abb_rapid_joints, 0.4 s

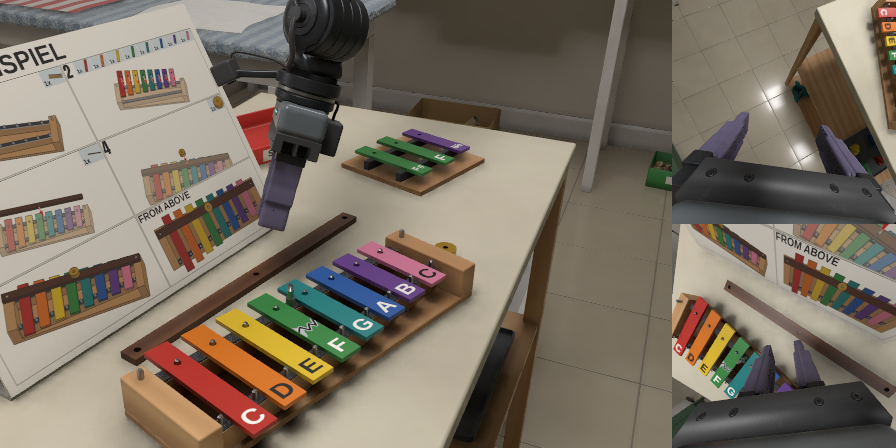R joints 37 55 -53 80 -52 -28 -49, 548 -417 92, 35 -2 -94, -60 -78 -21, 29. L joints 86 31 -118 113 -48 -35 -32, 456 93 164, 39 -15 -91, -26 -97 5, 94. Torso joints 530. Base. Camera 1030 160 474, -63 -62 -47, -71 70 2
T_ROB_R: MoveAbsJ [37.4,55.0,-53.4,79.9,-52.2,-28.5,-48.9], vmax, fine, tool0;
T_ROB_R: g_MoveTo 28.8;
T_ROB_L: MoveAbsJ [85.9,31.4,-117.5,112.9,-47.6,-34.8,-32.0], vmax, fine, tool0;
T_ROB_L: g_MoveTo 94.0;
Set_torso [529.7];
Set_base [0.0,0.0,0.0];

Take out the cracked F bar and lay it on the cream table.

T_ROB_R: MoveAbsJ [36.5,44.7,-43.1,74.0,-62.3,-41.8,-3.1], vmax, fine, tool0;
